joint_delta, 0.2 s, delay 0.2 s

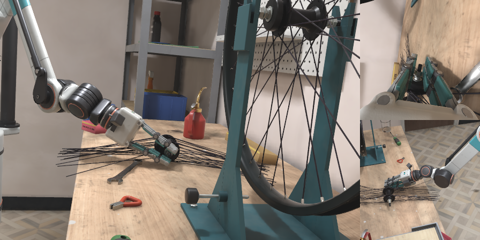R joints -3 36 150 39 34 -141, 776 125 38, 81 39 -44, -35 -29 -89, 22. Torso joints 18. Camera 1302 -673 275, -52 84 -15, 84 54 10

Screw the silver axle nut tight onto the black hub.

R501499497496505503478
